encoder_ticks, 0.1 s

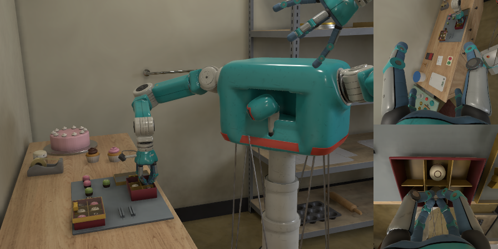R joints 18 76 -38 122 -112 80 37, 320 -391 49, 0 0 -100, -99 -16 0, 10, tips 0 -12 123, 12 0 123, 0 11 122, -11 0 122. L joints 84 62 -22 73 -62 96 -118, 497 255 579, 21 -79 -58, -97 -26 1, 126, tips 0 73 123, 73 0 123, 0 -73 123, -73 0 123. Torso joints 485. Base. Camera 1335 607 601, -76 -60 -23, -61 79 -3
2256,2913,1615,3442,772,2957,2471,10,0,-12,123,12,0,123,0,11,122,-11,0,122,3005,2759,1799,2875,1344,3144,708,126,0,73,123,73,0,123,0,-73,123,-73,0,123,485,0,0,2048

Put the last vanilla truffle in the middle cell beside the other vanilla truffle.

2254,2917,1616,3435,776,2952,2463,12,0,-12,123,13,0,123,0,13,123,-13,0,123,3005,2759,1799,2874,1344,3144,708,126,0,73,123,73,0,123,0,-73,123,-73,0,123,484,0,0,2048
